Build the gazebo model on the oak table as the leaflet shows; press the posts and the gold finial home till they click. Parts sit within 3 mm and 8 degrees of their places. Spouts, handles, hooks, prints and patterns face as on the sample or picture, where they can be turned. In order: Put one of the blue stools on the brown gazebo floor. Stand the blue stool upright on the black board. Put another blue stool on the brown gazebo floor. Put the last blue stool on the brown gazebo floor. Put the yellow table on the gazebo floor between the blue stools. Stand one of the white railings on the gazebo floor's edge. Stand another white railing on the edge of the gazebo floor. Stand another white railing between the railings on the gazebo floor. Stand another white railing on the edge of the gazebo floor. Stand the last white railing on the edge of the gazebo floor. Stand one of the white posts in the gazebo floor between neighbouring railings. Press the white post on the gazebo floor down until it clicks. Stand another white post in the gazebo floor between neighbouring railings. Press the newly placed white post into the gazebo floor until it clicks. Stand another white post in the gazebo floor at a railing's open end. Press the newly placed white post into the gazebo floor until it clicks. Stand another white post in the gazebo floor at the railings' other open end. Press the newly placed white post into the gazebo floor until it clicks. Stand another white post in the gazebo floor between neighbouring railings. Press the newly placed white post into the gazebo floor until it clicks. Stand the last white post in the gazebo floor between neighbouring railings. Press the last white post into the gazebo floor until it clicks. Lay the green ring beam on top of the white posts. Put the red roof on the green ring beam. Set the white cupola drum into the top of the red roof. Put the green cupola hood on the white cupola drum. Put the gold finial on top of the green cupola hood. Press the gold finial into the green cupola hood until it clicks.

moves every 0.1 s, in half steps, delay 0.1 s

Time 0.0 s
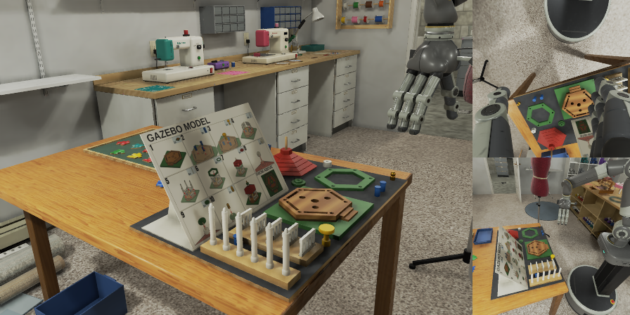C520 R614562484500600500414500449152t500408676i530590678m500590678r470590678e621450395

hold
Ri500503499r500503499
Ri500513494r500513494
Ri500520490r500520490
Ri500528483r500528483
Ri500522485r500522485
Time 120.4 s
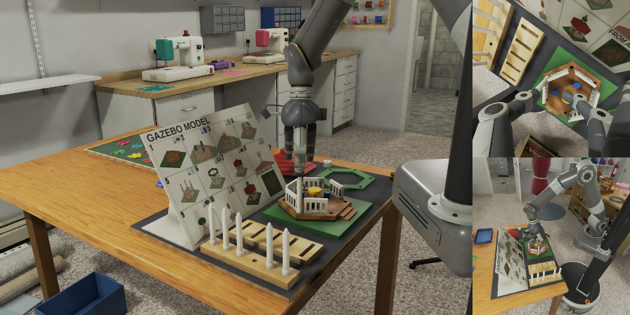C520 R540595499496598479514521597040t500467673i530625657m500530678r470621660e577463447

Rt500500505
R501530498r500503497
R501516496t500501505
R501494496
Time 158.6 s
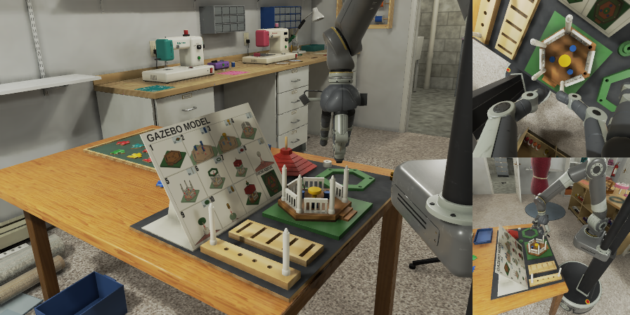C520 R564587497497599484515516598017t500478675i530624658m500518676r470623658e589454437

R446500409504500499500
R446500409504500499500i500503497
R448502409506498498500r500505496
R447502407506498500500r500505496
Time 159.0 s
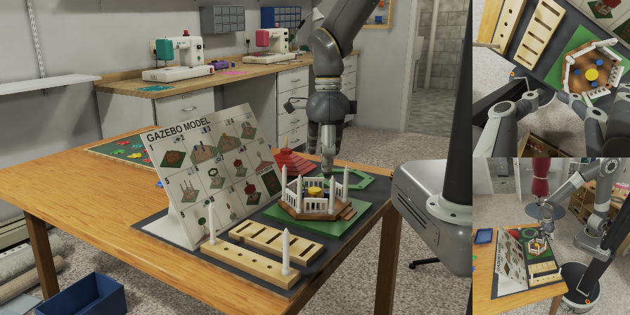C520 R552587476499599489515512598022t500477675i530622659m500522677r470620661e594450426

R445500407504500501500i500504496
R446500409504500499500i500504496r500502498
R446500409506500498500
R447502407506500500500i500504496e490498472
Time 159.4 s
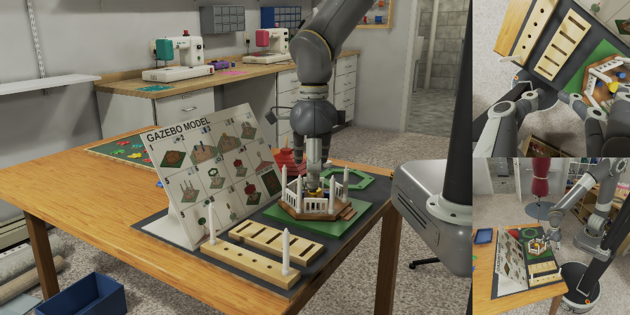C520 R540587456500600493514507599023t500476676i530622659m500522678r470625657e597449419

R448502409504500501500i500503497
R449502413504500501500
R457506427504500499500
R468510445502500499500i500503497
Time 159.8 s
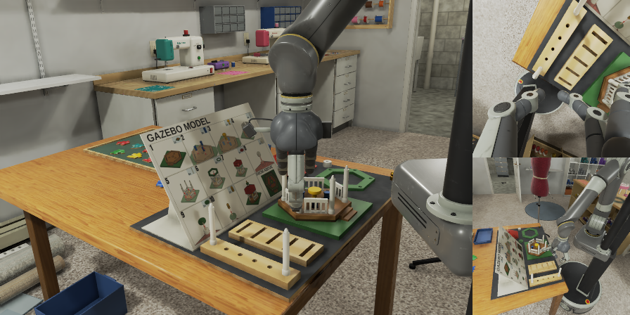C520 R530588438500600498514502599023t500476676i530622660m500522678r470625657e594449413

R483520469
R493522490
R499514498i500503497
hold
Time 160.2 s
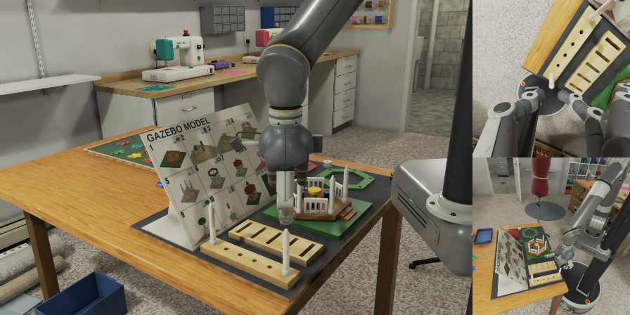C520 R523592428501600500514500599023t500476676i530621661m500522678r470625657e588451411

hold
R501500502i500503497
hold
Ri500503497
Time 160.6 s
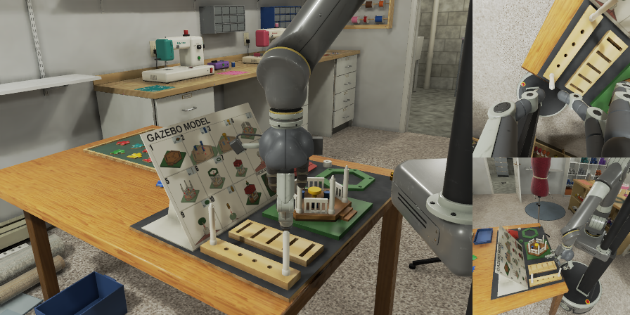C520 R523592428500600499514501599023t500476676i530619662m500522678r470625657e588451411

R500504500i500503497
R500512500i500503497
R501522502i500503497
R501528502
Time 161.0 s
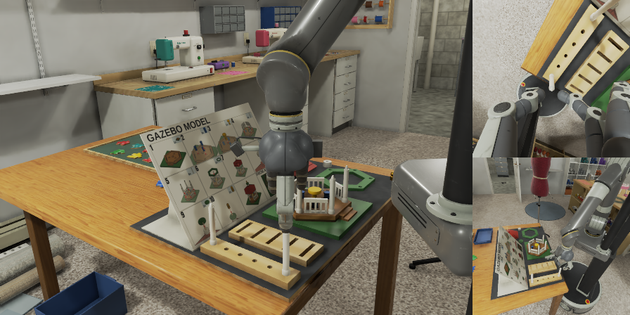C520 R523594428500600499514500599023t500476676i530616664m500522678r470625657e587451411

R500530500i500505496e477510506
R500530500i500506495
R501526502
R500520500i500505496
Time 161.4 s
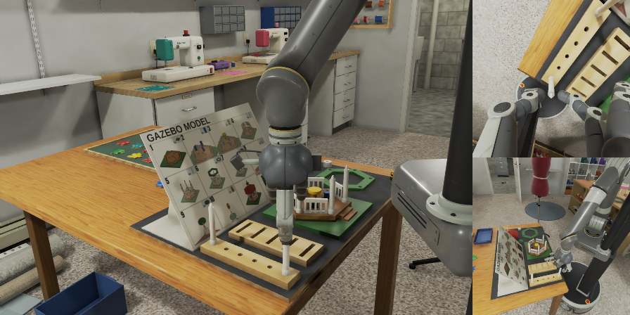C520 R523601428501600499514500599023t500476676i530618663m500522678r470625657e582453412

R502514499i500505496
Ri500505496
Ri500503497
Rt500503500m500497500
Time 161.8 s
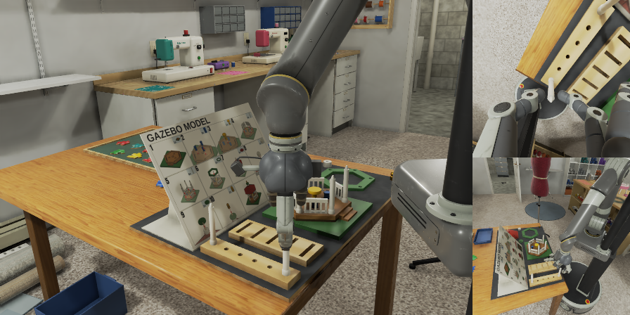C520 R523603428500600499514500599023t500476676i530623659m500522678r470625657e579454412

Rt500504500m500496500
Rt500504500
Rt500504500m500496500
Rt500504500m500496500
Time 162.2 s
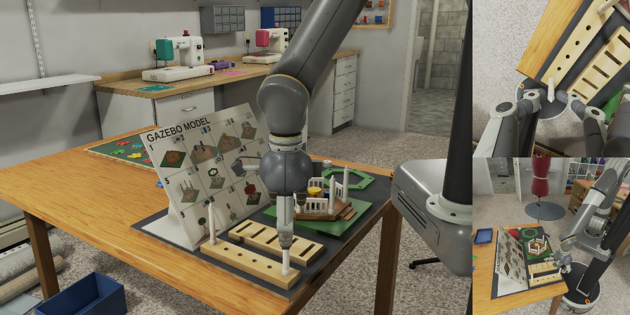C520 R523603428500600499514500599016t500480675i530624657m500519678r470625657e579454412

Rt500504500m500496500
Rt500504500m500496500
Rt500501500m500499500
Rt500503499i500497502m500494498r500497503
Rt500505498i500493506m500490496r500493506
Rt500506497i500492506m500489495r500493506
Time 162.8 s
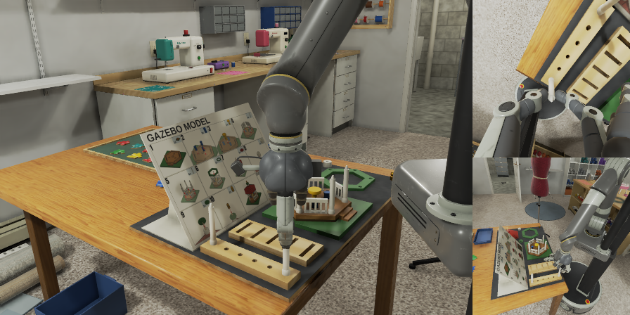C520 R523603428500600499514500599010t500483676i530623658m500516678r470624657e579454412

Rt500508497i500492506m500488495r500492506
Ri500492506m500489496r500492506
Ri500492505r500492506
Ri500492505r500492505
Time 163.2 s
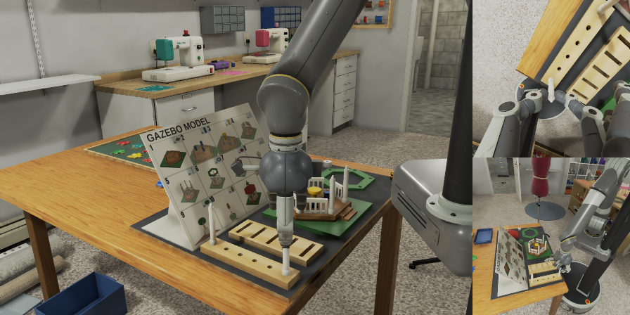C520 R523603428500600499514501599008t500483675i530614665m500515677r470615665e579454412

R500498500i500492505r500492505
R500486500i500492505r500492505
R500470500i500492504r500492505
R500444500i500491504
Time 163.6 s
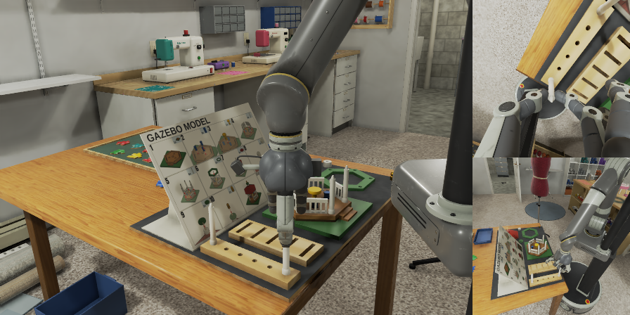C520 R523602428501600499514501599008t500484675i530604671m500515678r470605671e580454412

R502420499
R501404502
R501396504
R503398520
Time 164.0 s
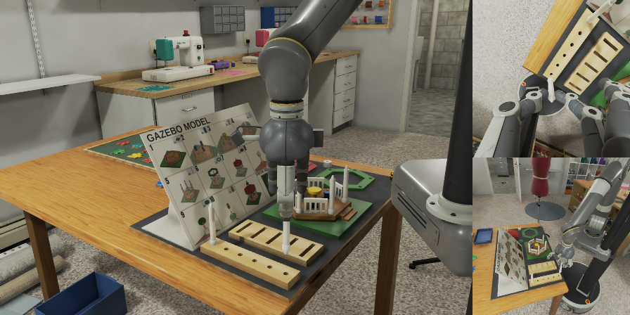C520 R524586428500600499514501599008t500484675i530596675m500515678r470600675e594449412

R507408542
R515434569502500499500
R519460590
R522484602
